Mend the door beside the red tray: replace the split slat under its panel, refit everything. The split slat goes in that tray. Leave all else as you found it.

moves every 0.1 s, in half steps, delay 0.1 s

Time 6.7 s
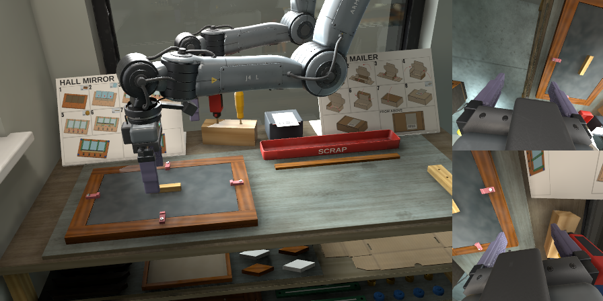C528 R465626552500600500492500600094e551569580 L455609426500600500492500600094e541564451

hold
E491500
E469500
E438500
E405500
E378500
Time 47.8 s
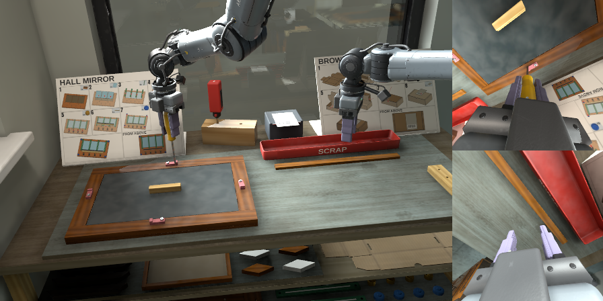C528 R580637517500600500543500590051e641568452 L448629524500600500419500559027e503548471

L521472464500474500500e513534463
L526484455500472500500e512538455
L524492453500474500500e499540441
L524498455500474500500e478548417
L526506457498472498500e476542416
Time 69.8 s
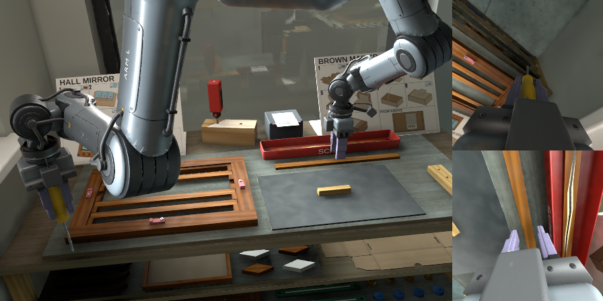C528 R575659527500600500493500600041e597558458 L405623419500600500416500446026e464567371

R500522500
R500516500
hold
R500502500
hold
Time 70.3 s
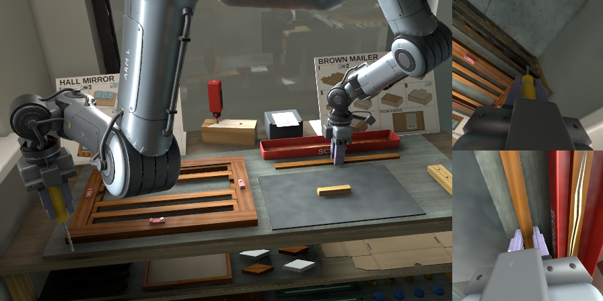C528 R575663527500600500493500600023e597558459 L405623419500600500416500446026e464567371

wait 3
R500488500e497500490
R500472500e495498484
R496450499e494498478
R487436498e489500474
R456448489
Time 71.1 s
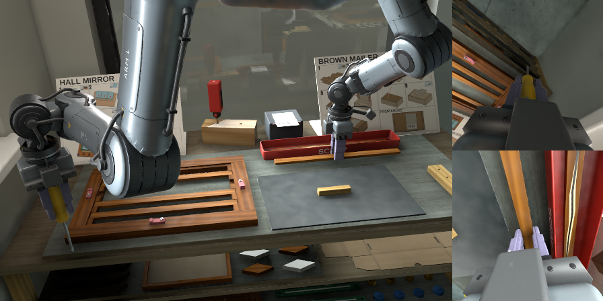C528 R575655527500600500493500600023e595558455 L405623419500600500416500446026e464567371

R419472482
R397490478
R395498477
R396500475
R398500476
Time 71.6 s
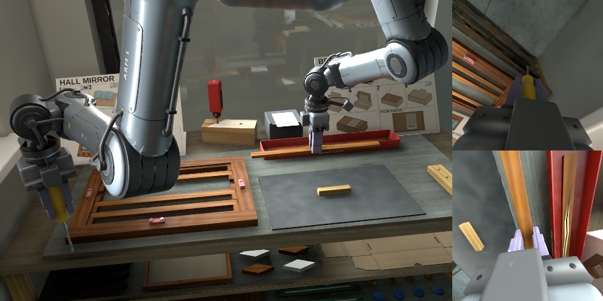C528 R551650521500600500493500600023e589560453 L405623419500600500416500446026e464567371

R397500478
R397500478
R397500478
R398500476
R398500476
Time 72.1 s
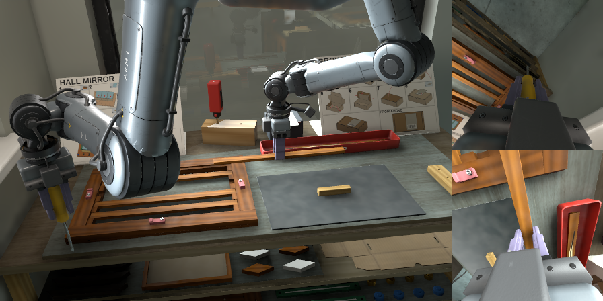C528 R523650515500600500493500600023e585564461 L405623419500600500416500446026e464567371

R398498476
R398498476
R397500478
R397500478
R398498476
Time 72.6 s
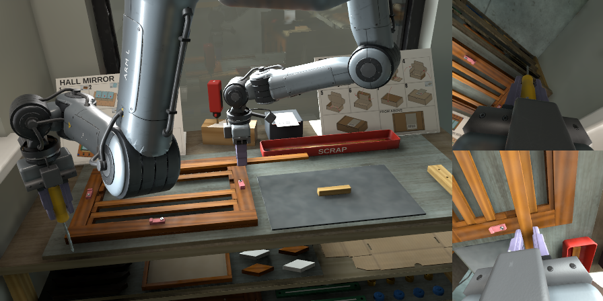C528 R495650509500600500493500600023e571569473 L405623419500600500416500446026e464567371

R396498475
R398500476
R397500478
R397502478
R398506476
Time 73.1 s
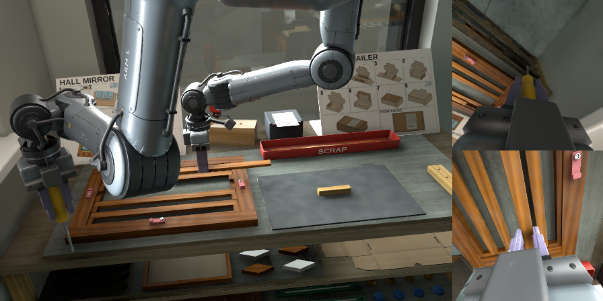C528 R467650502500600500493500600023e548569480 L405623419500600500416500446026e464567371

R402508477
R419510482
R440510487
R470506493
R490500497
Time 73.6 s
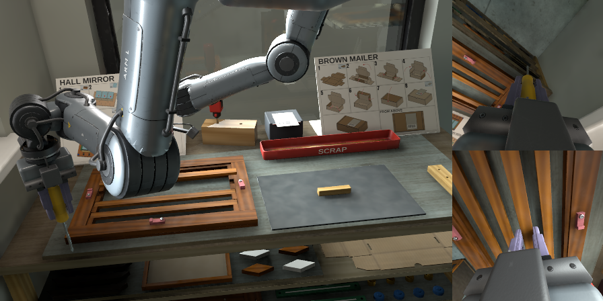C528 R445653497500600500493500600023e528564482 L404623419500600500416500446026e464567371

hold
R500500500
R500502500503500500500
R499508502513500502500
R496512502525500506500
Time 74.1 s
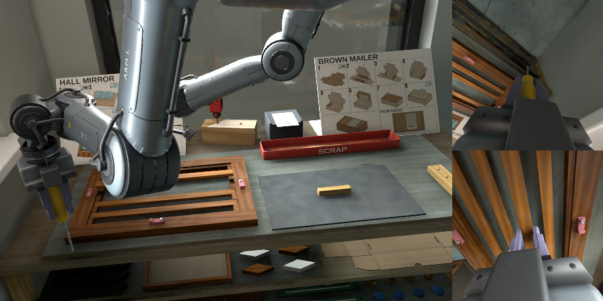C528 R444653497500600502493498600023e528565483 L405623419500600500416500446026e464567371

R497514500531500508500
R497510498530500507500
R498510499519500504500
R500512500
R509510502
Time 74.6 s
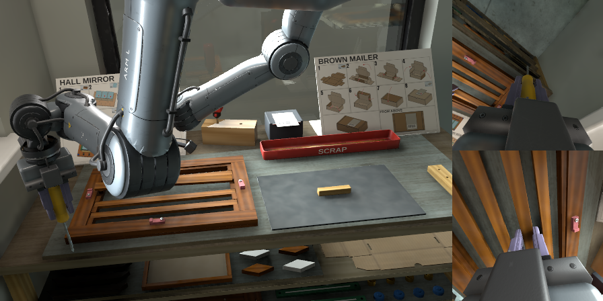C528 R444656497494597524494475597023e529564486 L404623419500600500416500446026e464567371

R510502500
R507504500500500497500
R503508500499500494500
R503510500500500493500
R503508500
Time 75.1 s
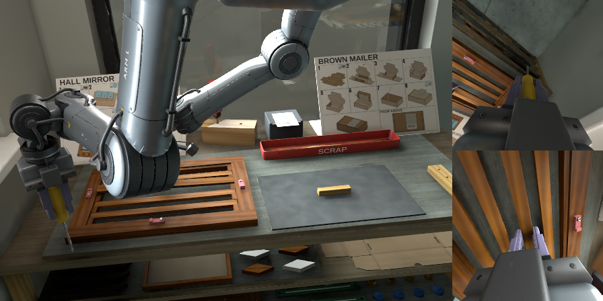C528 R445658497496597524493476597023e527564486 L404623419500600500416500446026e464567371

R502504497
R502502494497500498500
R501504496484500498500
R500504497472500497500
R500504500468500496500
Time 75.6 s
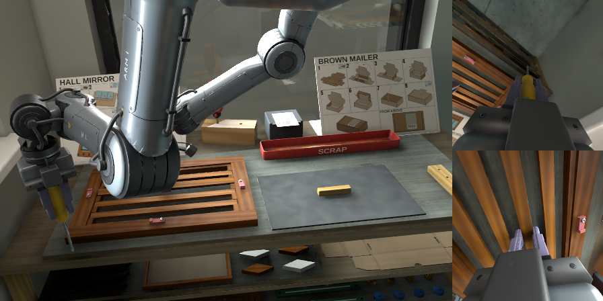C528 R445659497499599516492484598023e526564484 L404623419500600500416500446026e464567371

R500504500471500498500
R499506502483500500500
R499508502
R499506502
R502504501
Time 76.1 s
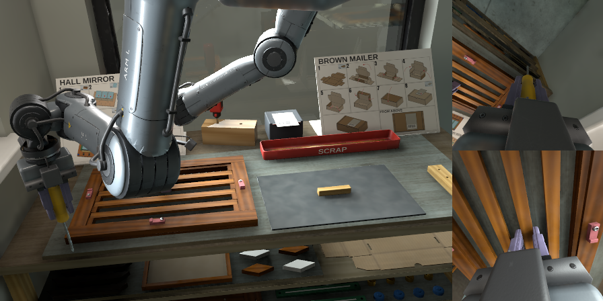C528 R445661497500600500492500600023e523563484 L405623419500600500416500446026e464567371

R502504501
hold
hold
R500500500500500500500
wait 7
R500500500500500500517
hold
hold
hold
hold
hold
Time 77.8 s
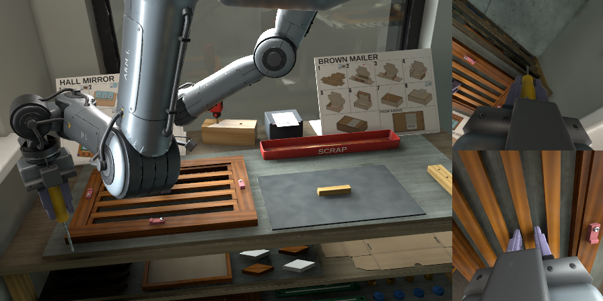C528 R445661497500600500492500600040e523563484 L405623419500600500416500446026e464567371

R500496500
R500484500
R504468501
R516452499
R538448496
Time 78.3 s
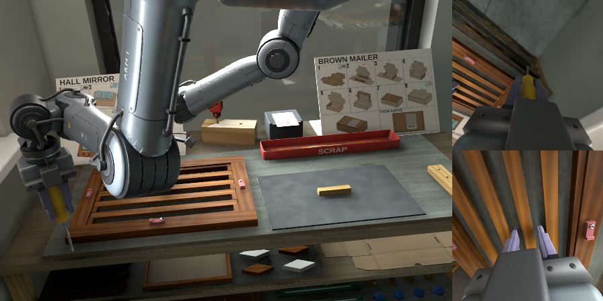C528 R445656497499600500492500600040e529565483 L404623419500600500416500446026e464567371

R572466491501500498500
R598490489
R612500487
R612502487
R610502487
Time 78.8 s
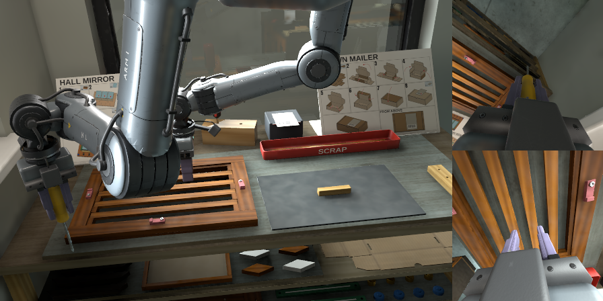C528 R468650494500600500492500600040e557570478 L405623419500600500416500446026e464567371

R610502487
R610502487
R610502487
R608500489
R608500489
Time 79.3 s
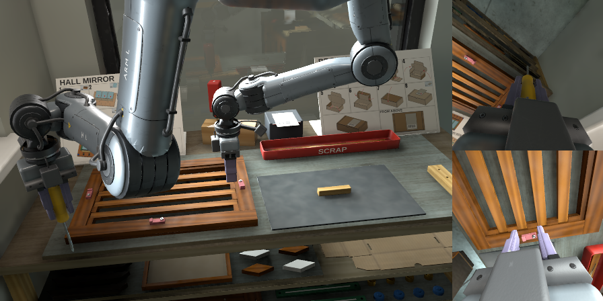C528 R498650490500600500492500600040e585565472 L405623419500600500416500446026e464567371

R607502487
R610502487
R610500487
R610500487
R607502487e574442485
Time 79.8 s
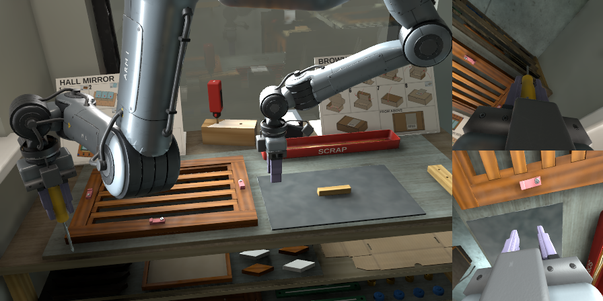C528 R528650487500600500492500600040e609552468 L405623419500600500416500446026e464567371

R607504487
R608508486
R603512489
R586512492
R562510494
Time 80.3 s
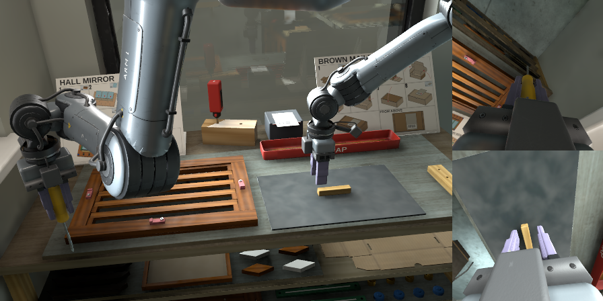C528 R557652484500600500492500600040e624536467 L405623419500600500416500446026e464567371

R531506496
R508502499
hold
hold
R500518500
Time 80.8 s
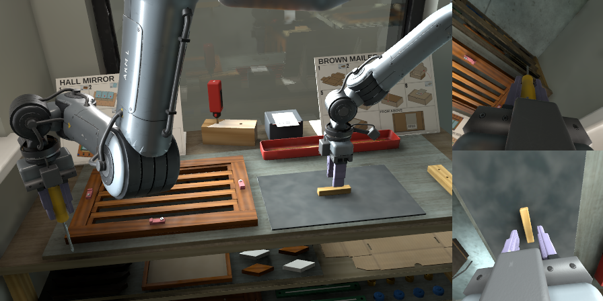C528 R563653483500600500492500600040e626534467 L404623419500600500416500446026e464567371

R500534500
R497536500
R497530500500498500460
R500522500
R500514500
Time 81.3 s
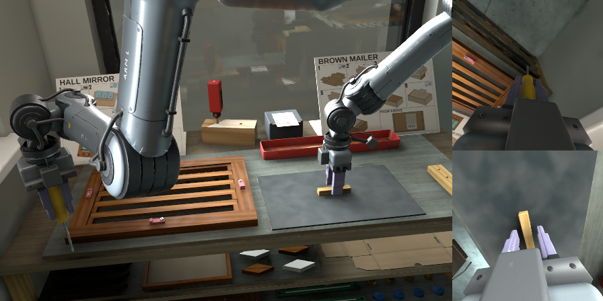C528 R563661483500600500491500600040e622539468 L404623419500600500416500446026e464567371

R501506498
hold
hold
hold
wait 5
R503488500
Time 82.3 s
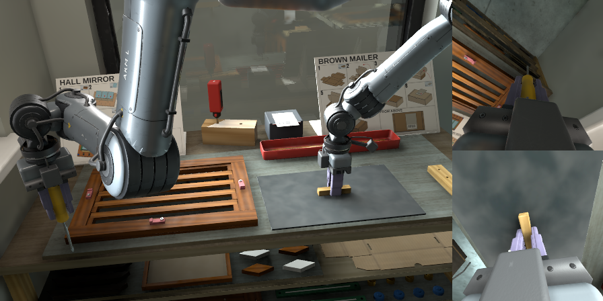C528 R563662483500600500491500600018e622540468 L404623419500600500416500446026e464567371

R503470500
R497448500
R486436502
R455446504
R421466506
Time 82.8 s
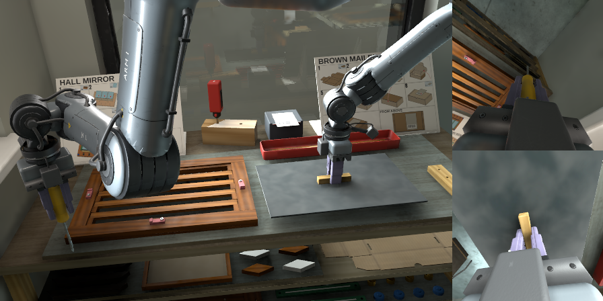C528 R559650483501600500491500600018e625535468 L405623419500600500416500446026e464567371

R398484506
R395494507
R397498508
R397498508
R398498506499502502500
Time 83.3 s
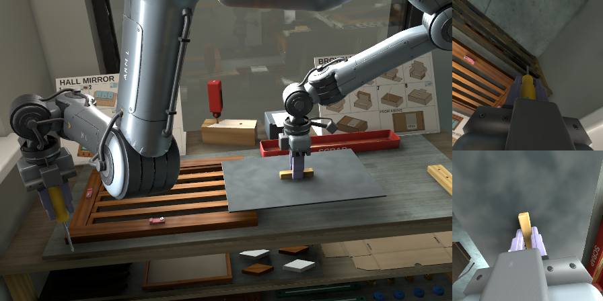C528 R531648485501600500491500600018e610551468 L405623419500600500416500446026e464567371

R398498506
R398498506
R398498506
R398498506
R398498506
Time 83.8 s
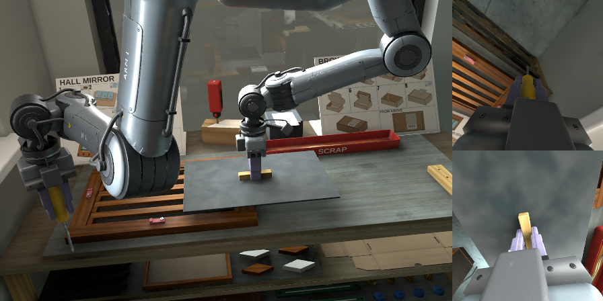C528 R503648487500600500492500600018e588564471 L405623419500600500416500446026e464567371

R397496508
R397496508
R398496506
R398498506
R397498508
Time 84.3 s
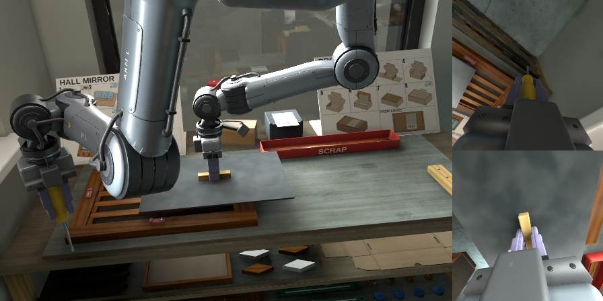C528 R475648488500600500492500600018e562570476 L405623419500600500416500446026e464567371

R397500508
R400504507
R404508505
R419508505
R440506503
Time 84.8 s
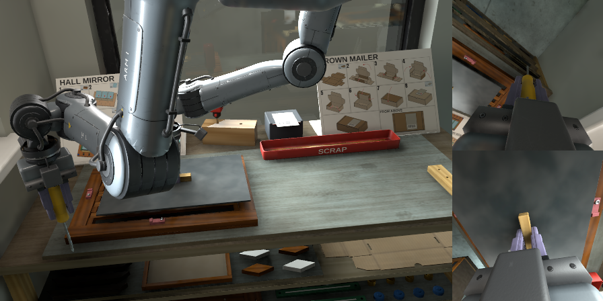C528 R449650490500600500492500600018e534567480 L404623419500600500416500446026e464567371

R470504503
hold
hold
hold
hold
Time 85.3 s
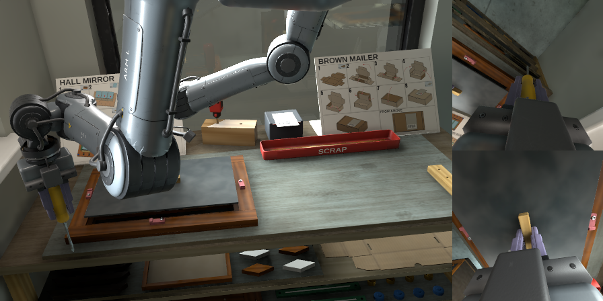C528 R445651490500600500492500600018e530566481 L405623419500600500416500446026e464567371

hold
R499498502
R499500502
hold
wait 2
R497506498
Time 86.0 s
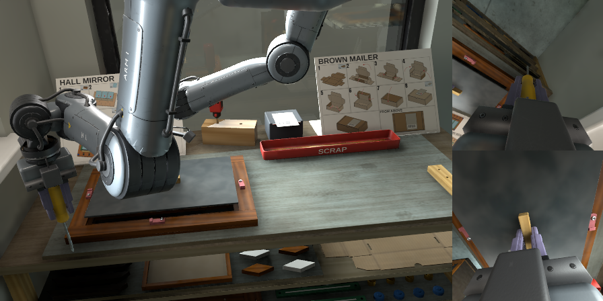C528 R445651491500600500492500600018e530566481 L405623419500600500416500446026e464567371

R498516496499500502500
R498518496496500502500
R500514500496500502500
R500506503
R504502505
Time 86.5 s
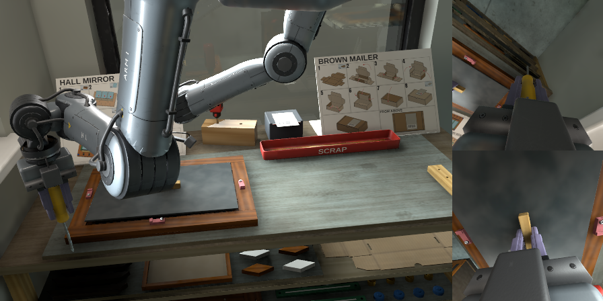C528 R445655490498600498492502600018e528565481 L405623419500600500416500446026e464567371

R504504505501500498500
R500508503504500498500
R498508499504500498500
R497506498
hold
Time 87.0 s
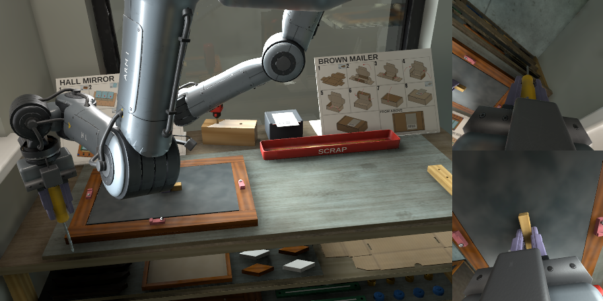C528 R445658491500600500492500600018e527564481 L405623419500600500416500446026e464567371

R498498499500500500500
hold
hold
R500502500500500500522
hold
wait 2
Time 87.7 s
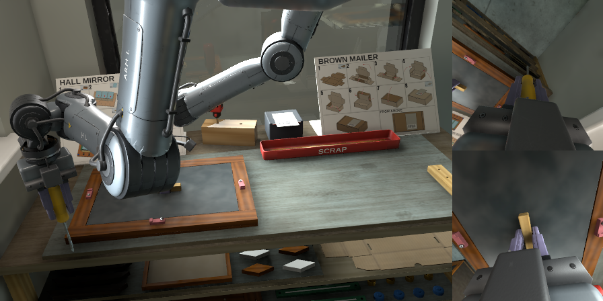C528 R445658490500600500492500600036e527564481 L404623419500600500416500446026e464567371

hold
hold
R500496500 L496498502
R500478500 L478496519500506500500e498500526
R504458501 L458494536500512500500e497500550
R524448505 L445496551500514500500e489494572
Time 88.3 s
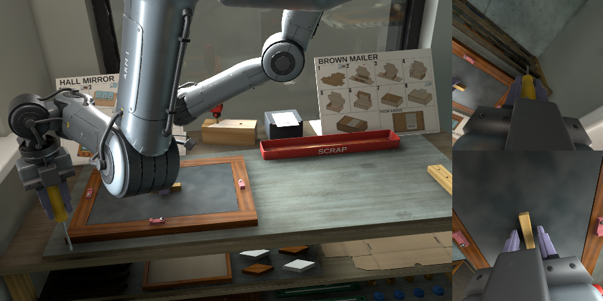C528 R445655490500600500492500600040e529565481 L401623422501600500414501448026e463567376

R547444508 L438502553502514501500e479488582
R568440509 L445506547502514501500e479486574
R580438510 L462510534500512503500e485486556
R593456509 L481506516499508502500e494492531
R602478511 L495502506
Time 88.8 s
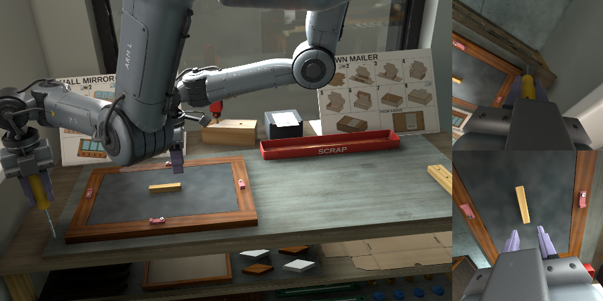C528 R461638492499600500492500600040e552570477 L388624433501600500409501459026e459564393

R607494510
R604500511
R589500511
R566500509
R534500505
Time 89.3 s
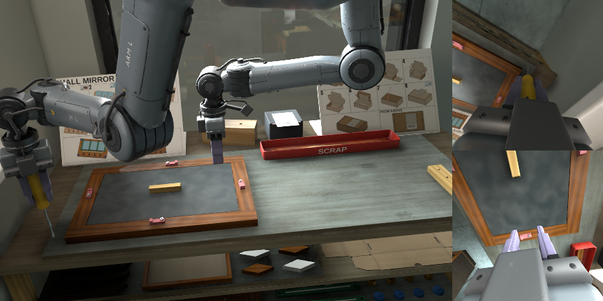C528 R487637495500600500492500600040e574568470 L388624434501600500409500460026e459564393

hold
hold
hold
B500499499
B498495492
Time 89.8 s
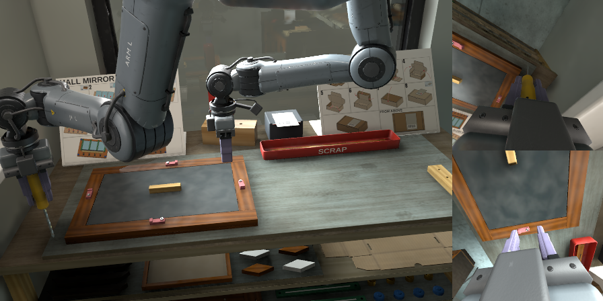C528 R490637496500600500492500600040e575568470 L388624434500600500409500460026e459564393

B494488479
B489479464
B485470451
B481464440
B479461433
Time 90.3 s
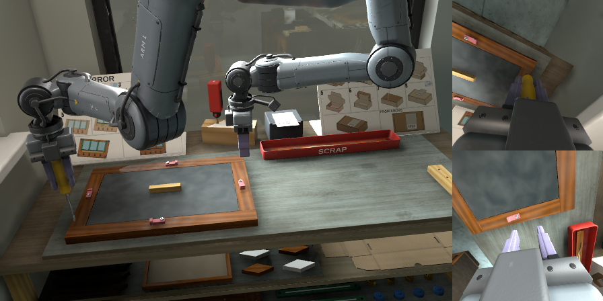C528 R510637505500600500505500600040e595568468 L401624456500600500404500471026e468564410

B478459430
B478459430
L500500500502500501500 B479461433
B481465439
B484470449
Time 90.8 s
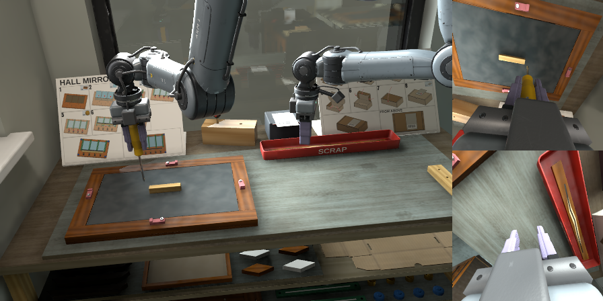C528 R557637516500600500530500595040e628568459 L439624497500600500400500497026e491564435

B488477461
B493486475
B498495490
hold
hold
